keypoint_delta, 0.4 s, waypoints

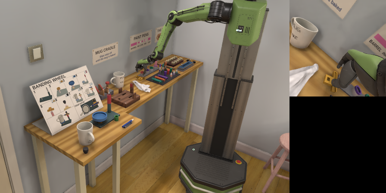R 10 826 1942, -11 98 17, -85 -18 50, 24, tips 15 19 124, 15 74 125, 7 43 74, -10 40 66. Base. Camera 892, 2 47 88, 100 -5 0

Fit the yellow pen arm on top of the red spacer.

R486549520529496467531513453t500500500i500500500m500500500r500500500 B500500500
